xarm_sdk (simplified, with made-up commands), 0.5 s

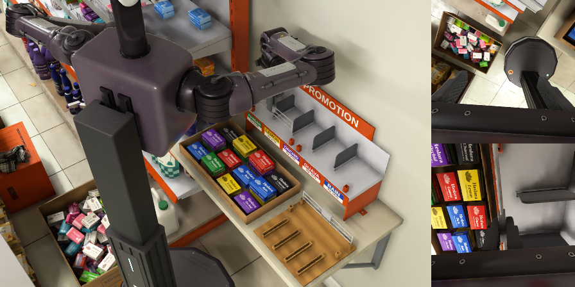R 495 -185 1051, 0 0 -100, 91 -41 0, 9. L 260 291 1058, 0 0 -100, 0 -100 0, 110. Base. Camera -718 -750 2240, 58 39 -72, 52 -86 -5
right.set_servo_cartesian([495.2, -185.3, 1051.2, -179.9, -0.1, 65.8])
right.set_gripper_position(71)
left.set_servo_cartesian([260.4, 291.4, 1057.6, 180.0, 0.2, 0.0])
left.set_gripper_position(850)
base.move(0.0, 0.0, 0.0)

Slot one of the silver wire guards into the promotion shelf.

right.set_servo_cartesian([494.4, -189.0, 1035.5, -179.9, -0.2, 65.7])
right.set_gripper_position(2)
left.set_servo_cartesian([260.1, 291.0, 1057.9, 180.0, 0.2, 0.0])
